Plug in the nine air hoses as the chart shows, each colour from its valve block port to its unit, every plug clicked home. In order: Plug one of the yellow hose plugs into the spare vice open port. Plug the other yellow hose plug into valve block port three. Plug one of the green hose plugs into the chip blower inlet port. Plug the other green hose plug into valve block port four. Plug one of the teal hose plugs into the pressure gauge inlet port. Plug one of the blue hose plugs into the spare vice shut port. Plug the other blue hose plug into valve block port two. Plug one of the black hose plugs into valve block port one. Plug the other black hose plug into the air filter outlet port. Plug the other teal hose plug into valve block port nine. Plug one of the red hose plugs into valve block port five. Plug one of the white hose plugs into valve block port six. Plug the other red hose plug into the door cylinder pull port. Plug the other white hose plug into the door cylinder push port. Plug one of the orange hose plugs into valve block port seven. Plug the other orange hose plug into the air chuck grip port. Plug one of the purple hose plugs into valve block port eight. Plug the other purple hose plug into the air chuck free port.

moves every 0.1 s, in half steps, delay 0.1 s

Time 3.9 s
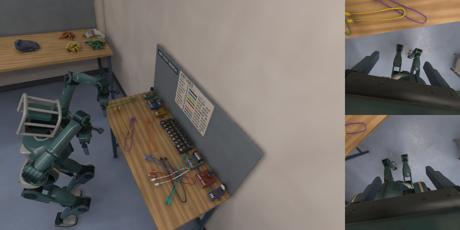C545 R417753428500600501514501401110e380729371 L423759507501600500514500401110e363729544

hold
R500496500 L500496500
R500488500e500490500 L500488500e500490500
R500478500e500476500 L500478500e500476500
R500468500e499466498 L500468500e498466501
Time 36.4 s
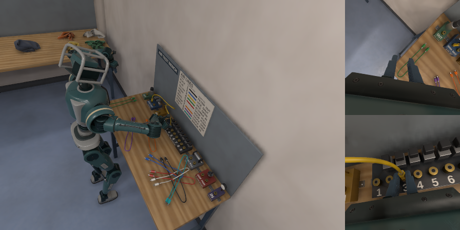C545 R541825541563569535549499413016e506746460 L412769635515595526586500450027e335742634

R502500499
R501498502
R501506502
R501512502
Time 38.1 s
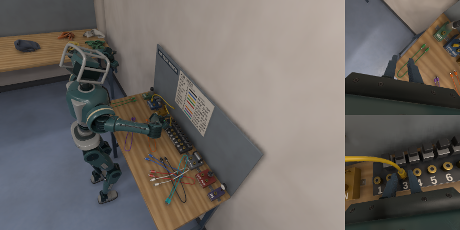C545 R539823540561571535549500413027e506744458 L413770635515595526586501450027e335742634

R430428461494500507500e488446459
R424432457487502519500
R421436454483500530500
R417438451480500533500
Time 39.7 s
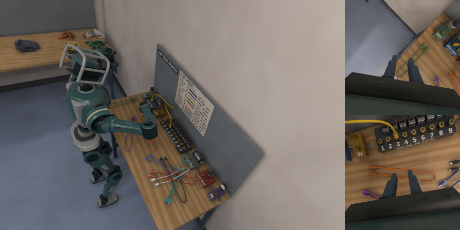C545 R506796520534592519549500413027e500724440 L413770634515595526586500450027e336743633

B495483500
B495479500
B494476500
B493474500
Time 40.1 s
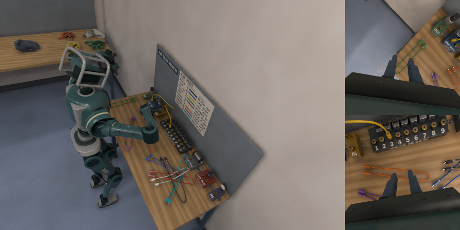C545 R509796512534592519549500413027e502724433 L415770626515595526586500450027e338743626

B493471500
B492468501
B491467501
B491465500
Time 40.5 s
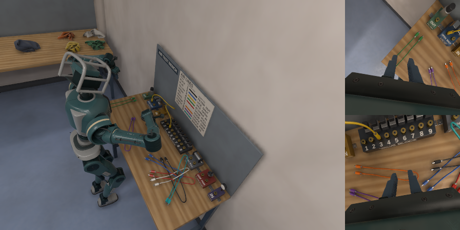C545 R512796500534592519549500413027e506724420 L419770613515595526587500450027e341743613

B491464500
B490463500
B490462500
B490461500
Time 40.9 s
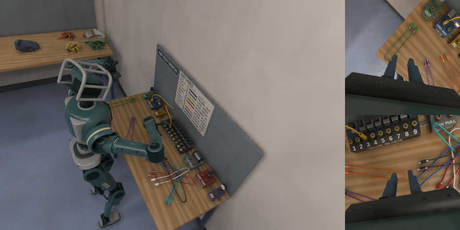C545 R517796484534592519549500413027e510724405 L424770597515595526587501450027e345743598

B490461501
B490461501
B490462500
B490463500
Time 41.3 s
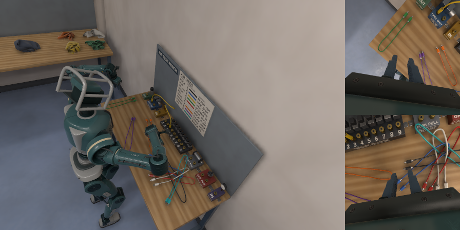C545 R522796467534592519549500413027e515724388 L428770580515595526587500450027e350743581

B491464500
B491466500
B492468500
B492470500
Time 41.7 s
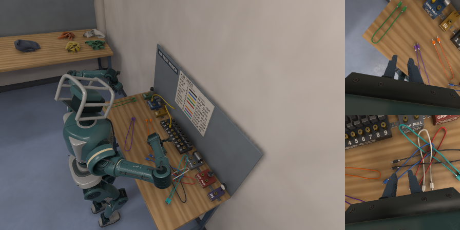C545 R526796452534592519549500413027e519724372 L433770564514595526587501450027e355743565

B493472500
B493474500
B494477501
B495481501
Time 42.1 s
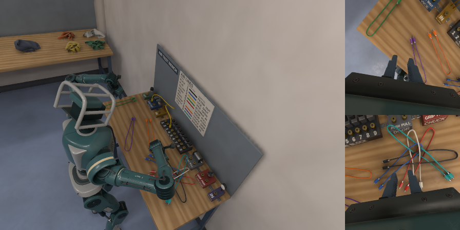C545 R530796440534592519549500413027e523724360 L436770553514595526587501450027e358743553

B496485500
B497488500
B498490500
B499494500
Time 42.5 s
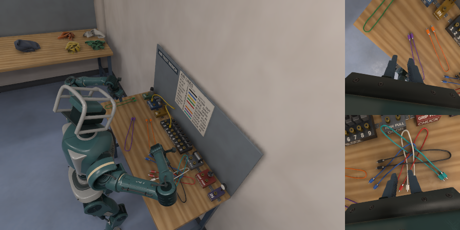C545 R532796434534592519549500413027e525724353 L438770546514595526587501450027e360743546

hold
hold
hold
hold
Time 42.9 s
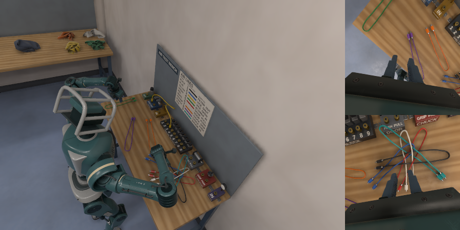C545 R532796433534592519549500413027e526724352 L438770546515595526587500450027e361743544

hold
hold
R501498497 L499500503500498500500
R503492477500506500500 L500504509496488502500
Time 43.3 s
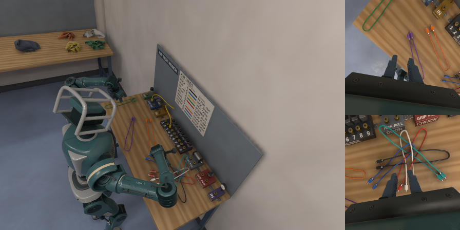C545 R532796433534592519549500413027e526724352 L438770546514595526587500450027e361743544

R505482452499514503500 L498510516491476504500
R510470428498522505500 L496516526485464506500
R511460412498526505500 L494520536482454508500
R511452407498528505500 L496524539481450506500
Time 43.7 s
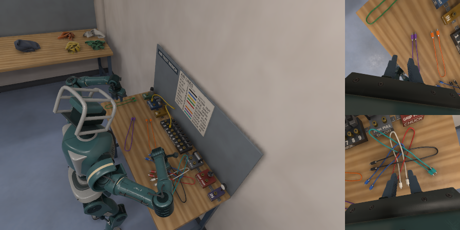C545 R533791421534593515538501408027e522725342 L438772550506598520595500469027e362742545

R511448406498528505500 L496528541479450503500
R510446408497530503500 L496532541480450500500
R510446408497530503500 L497534543480450500500
R511450406496530506500 L497534543481450497500
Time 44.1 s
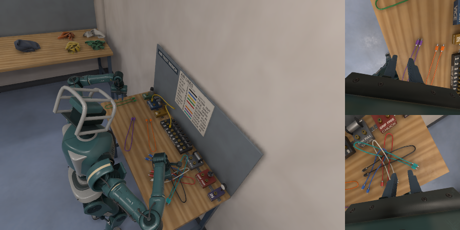C545 R535779401533594507518501402027e511731325 L437779559499600505600500507027e365741546

R511454406496528506500 L498536545481450496500
R507466422497522503500 L500538544482450493500
R506478445497516503500 L501540546483450492500
R504490470499510503500 L501540548483450490500
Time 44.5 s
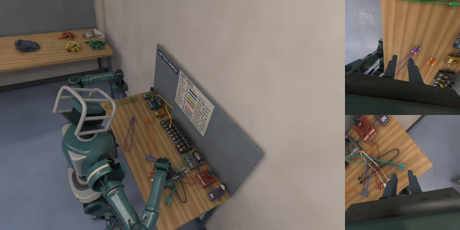C545 R536771383530595501500501400027e501740315 L437787569504599490590500544027e365742547

R502496490498504501500 L503540547484450488500
L504542549485450485500
L502542549486450484500
L505540550488450483500
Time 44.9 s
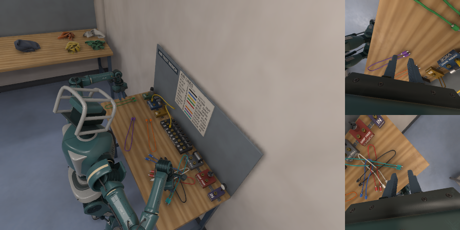C545 R537770381530596499498500400027e500741314 L437796579519596481567501574027e365743547

L505540550490450483500
L507540550492450482500
L507540551494450481500
L507538551496448480500
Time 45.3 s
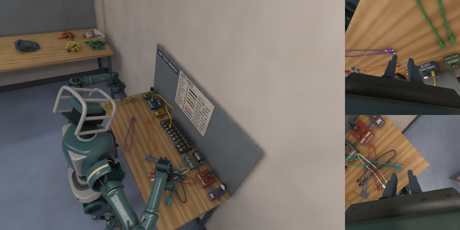C545 R537770381530596499497500400027e500741314 L439804590538591485535501594027e365744546

L507536551497448479500
L509534551499450478500
L509532551502450479500
L510530548504450481500
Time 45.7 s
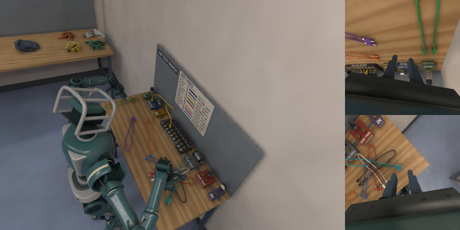C545 R537770381530596499497500400027e500741314 L440812602555584501498501600027e364746546

L510530546506450480500
L512526547508450479500
L513522544507452482500
L514518536505468487500
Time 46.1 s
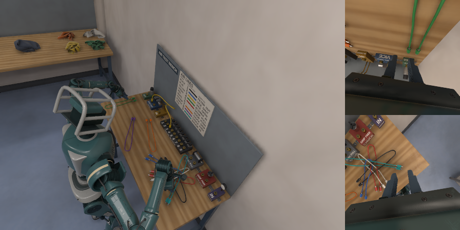C545 R537770381530596499497500400027e500741314 L442818613562574527461500592027e363747546

L513514525504486494500
L508510514
hold
hold
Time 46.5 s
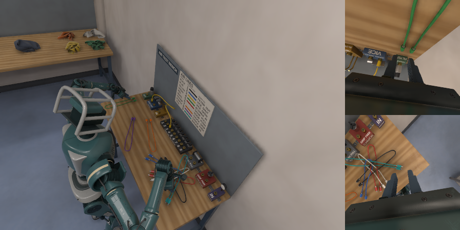C545 R537770381530596499497500400027e500741314 L444821617561571535451500587027e367748547

hold
hold
L519510509
L538522521e552504519
L547532527500498500500
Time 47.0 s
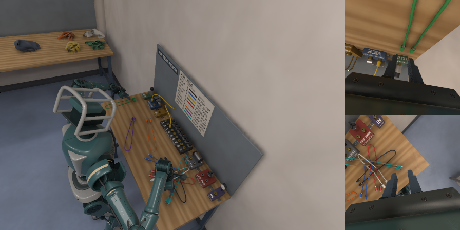C545 R537770381530596499498500400027e500741314 L446822618562571534451500587027e369748548

L548536529
L540544522
L530544517
L515540509
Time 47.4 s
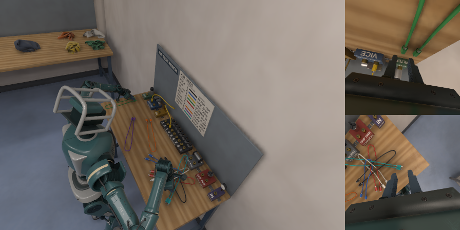C545 R537770381530596499498500400027e500741314 L456830623561571535451500587027e384753552

L505532502
L500522500
L498516501
L500512500500500500473
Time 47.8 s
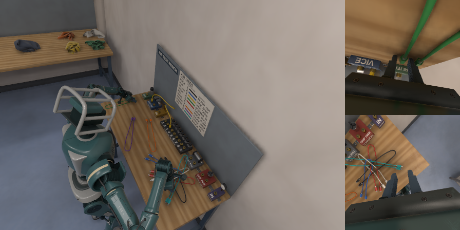C545 R537770381530596499498500400027e500741314 L458836624561571535450500587027e389759552

L499514498499500503500
hold
hold
hold
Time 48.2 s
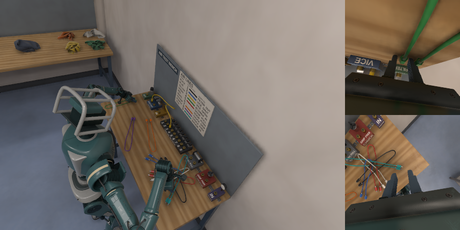C545 R537770381530596499497500400027e500741314 L458836624562570536450500587027e389759551

hold
hold
hold
hold
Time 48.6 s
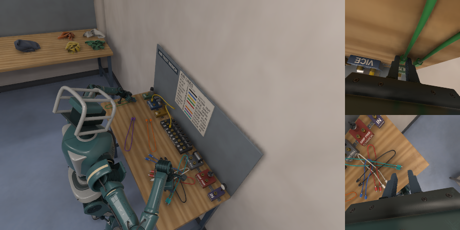C545 R537770380530596499497500400027e500741314 L458836625562570536450500587016e389759551

hold
L499486498
L493462494502504504500
R500500500 L472442482512514508500
L453442462521526513500
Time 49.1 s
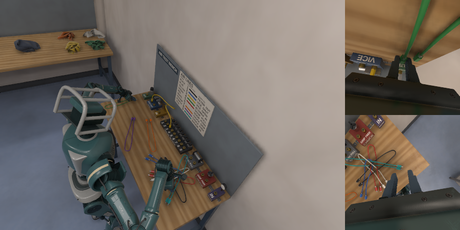C545 R537770381529596499497499400027e500741314 L457831624561571535452497588016e386756552

L449448455526532515500
L455456457529536516500
L461458456530538517500
L463458455530538517500
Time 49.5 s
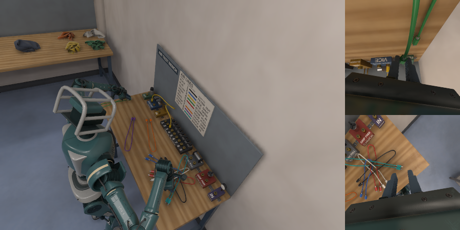C545 R537770381530596499497500400027e500741314 L446821615561571535476474593016e368747548

L466456452530536517500
L470458448529536516500
L476460447529536516500e442512458
L481462443530538517500e447512460
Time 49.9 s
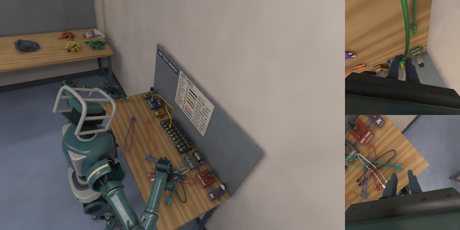C545 R537770381529596499497500400027e500741314 L439811604561571535505452588016e353747540

L490466439530536517500
L498470437530536517500
L508472435529536516500
L517476435529536516500
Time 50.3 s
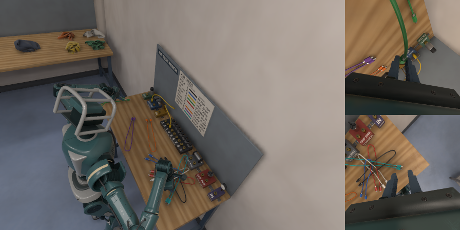C545 R537770381529596499497500400027e500741314 L437804591561571535534436569016e343749532

L524480437530536517500
L532482440530536517500e499502498
L541486445529536516500
L550488449530536517500
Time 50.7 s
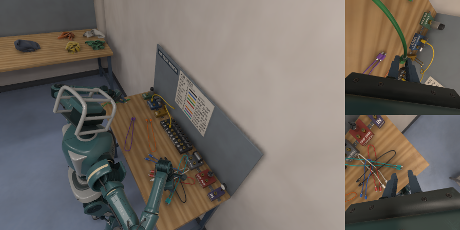C545 R537770381530596499497500400027e500741314 L443800577562571535558430541016e341748529

L556494458530536517500
L562496468529536516500
L567500479530536517500
L569502487531536517500
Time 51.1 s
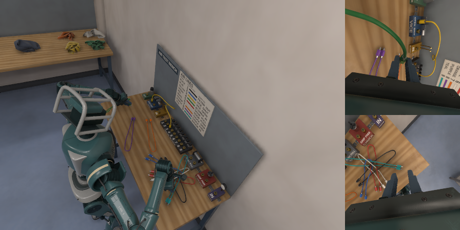C545 R537770381530596499497500400027e500741314 L456798569562571534573433507016e347747536

L570504495531536517500
L571504501530536517500
L571506508530536517500
L569508513531536515500
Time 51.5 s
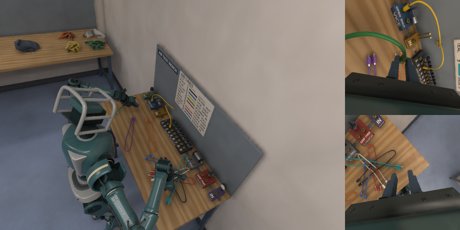C545 R537770381530596499497500400027e500741314 L471799568561571534579445472016e362745545

L569508518531536515500
L567508518530534517500
L568510520530534517500e572492520
Re500500500 L567512523531536517500e572490514
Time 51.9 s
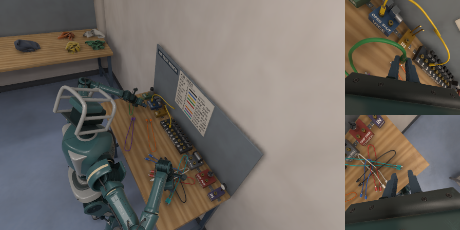C545 R537770381530596499497500400027e500741314 L486801572561572533573465442016e377745551

L565512524531536517500e574490509
L564514526529536516500
L570518530528534514500
L574524533525528513500
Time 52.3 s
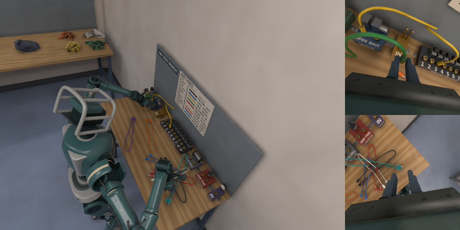C545 R537770381530596499497500400027e500741314 L501804577562572533557489418016e393743553

L566526530515516509500
L548522525506506504500
L525512513
hold
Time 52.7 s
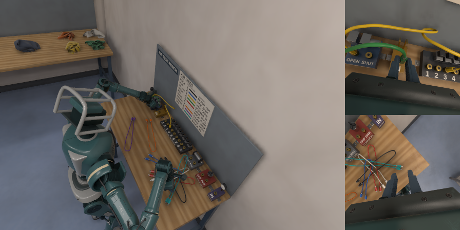C545 R537770381530596499497500400027e500741314 L514809583561572533548500412016e409745552

hold
hold
L500500500
L501504502
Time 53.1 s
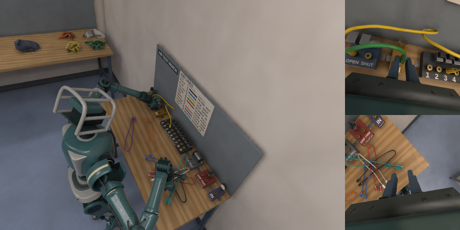C545 R537770381530596499498500400027e500741314 L514809583561572534548500412016e411745552

L506516508
L509528511
L509536511
L506536508
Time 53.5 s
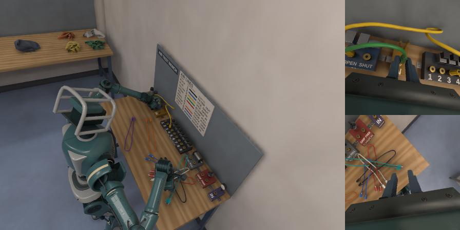C545 R537770381530596499497500400027e500741314 L515814585561572533548500412016e413746552

L502530505
L501522502
hold
L500502500
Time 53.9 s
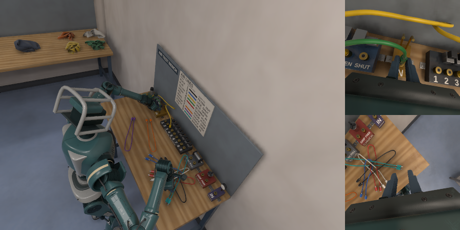C545 R537770381530596499497500400027e500741314 L516820586561572534548500412016e415750551

hold
hold
L500500500
L501506502
